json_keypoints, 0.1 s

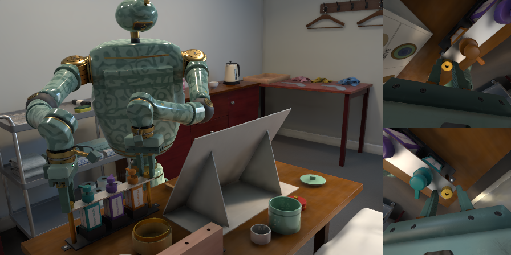R 633 -260 123, 0 -2 -100, 99 -13 0, 40. L 503 -37 126, 0 1 -100, -49 -87 -1, 23. Base. Camera 1479 -130 534, -94 23 -27, 25 97 -4
{"right": {"points": [633.1, -258.0, 243.3, 602.8, -256.5, 123.4, 662.5, -264.2, 123.3]}, "left": {"points": [503.8, -38.9, 246.3, 493.0, -56.4, 126.1, 514.0, -18.6, 126.5]}, "base": [0.0, 0.0, 0.000]}

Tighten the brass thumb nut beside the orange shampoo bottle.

{"right": {"points": [632.9, -257.4, 243.7, 602.7, -255.9, 123.8, 662.3, -263.6, 123.7]}, "left": {"points": [503.6, -38.5, 244.7, 488.4, -45.3, 124.5, 518.1, -26.1, 124.9]}, "base": [0.0, -0.2, 0.000]}
